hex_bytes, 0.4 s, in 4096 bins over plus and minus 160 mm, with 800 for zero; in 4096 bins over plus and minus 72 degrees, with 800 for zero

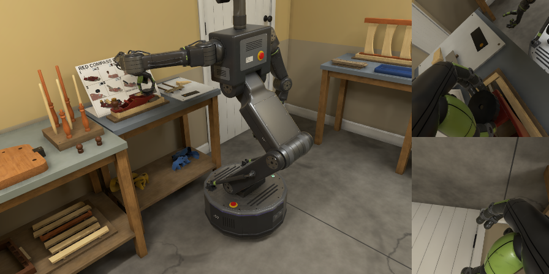R 302 1009 1934, -11 -4 99, -20 98 2, 70, tips 15 5 124, 24 89 125, 6 90 126, -10 40 66, -22 39 60. L -373 581 1670, 1 100 0, -79 1 -61, 46, tips 15 -17 124, 24 -77 125, 6 -78 126, -10 -42 56, -22 -41 51. Base. Camera 1443, -3 48 88, 100 7 0

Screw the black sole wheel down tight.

8008008008008008004678008008008008008008008008008008008008008008007F48077F47FC8029BBAD3800800800800800800800800800800800800800800800800800800
